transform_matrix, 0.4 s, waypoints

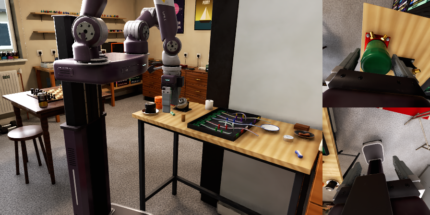R 335 -98 217, 0 0 -100, 0 -100 0, 94. L 126 623 82, 0 0 -100, 94 -34 0, 90. Base. Camera 590 -926 486, -32 90 -31, 94 34 1
right matrix: 1.000 0.000 -0.002 0.335 0.000 -1.000 -0.002 -0.098 -0.002 0.002 -1.000 0.217; gripper: 0.094
left matrix: 0.345 0.939 0.003 0.126 0.939 -0.345 -0.001 0.623 0.000 0.003 -1.000 0.082; gripper: 0.090
base: 0.000 0.000 0.000

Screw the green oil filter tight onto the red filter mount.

right matrix: 1.000 0.000 -0.002 0.335 0.000 -1.000 -0.001 -0.098 -0.002 0.001 -1.000 0.217
left matrix: 0.344 0.939 0.001 0.127 0.939 -0.344 -0.001 0.623 -0.001 0.001 -1.000 0.082; gripper: 0.039
